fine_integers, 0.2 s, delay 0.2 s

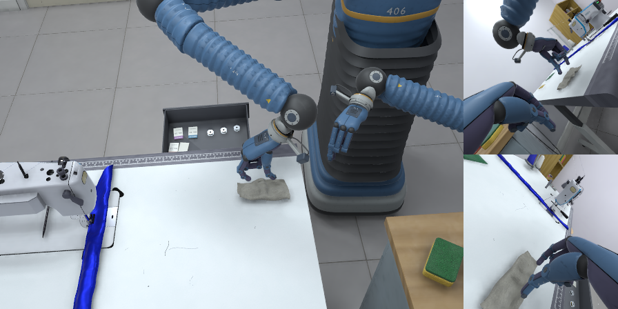R 646 -429 166, 1 3 -100, 8 -100 -3, 31, tips 16 8 144, 14 74 143, 6 35 79, -9 31 70. L 554 -225 137, 47 -27 -84, -73 42 -55, 3, tips 16 -28 144, 15 -58 143, 6 -34 81, -9 -31 70. Camera 1383 -430 1148, -64 -6 -77, -3 100 -5
64571,-42891,16573,-31094,-1242,-198,3119,1560,829,14415,1440,7407,14278,599,3489,7932,-872,3124,7024,55393,-22513,13749,-13837,23946,-7106,321,1630,-2774,14423,1506,-5772,14261,601,-3419,8132,-871,-3127,7032

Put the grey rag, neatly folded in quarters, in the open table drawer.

65352,-42357,13720,-31145,-871,-215,3102,1471,862,14413,1438,7403,14281,611,3467,8021,-870,3123,7033,55494,-22517,13734,-13831,23966,-7113,259,1531,-2499,14338,1483,-5741,14255,606,-3486,8117,-875,-3182,6996
